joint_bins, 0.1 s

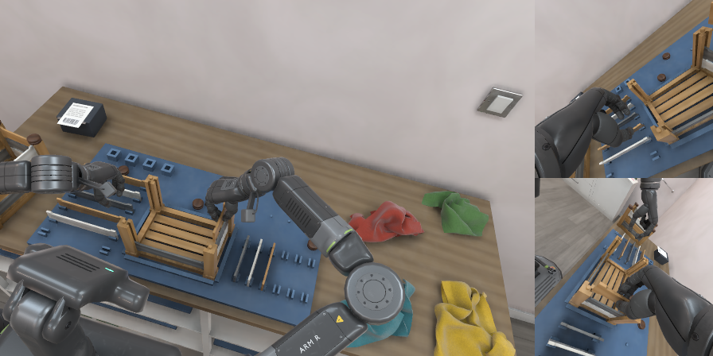R joints 132 42 -112 99 139 -60 -42, 454 -93 227, -1 0 -100, 4 100 0, 1, tips 15 38 124, 24 54 126, 6 55 125, -10 43 56, -22 42 51. L joints 114 57 -78 129 79 -91 71, 425 186 220, -1 -3 -100, -100 3 1, 22, tips 15 -28 124, 24 -65 125, 6 -65 125, -10 -40 66, -22 -39 59. Torso joints 207. Base. Camera -29 -242 1003, 64 7 -77, 24 -96 11

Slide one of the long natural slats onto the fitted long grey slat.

127 127 128 129 127 130 129 0 128 128 128 128 128 128 128 128 128 128 128 128 128 128 128 124 142 129 123 127 133 110 60 128 128 128 128 128 128 128 128 128 128 128 128 128 128 128 128 128 128 128
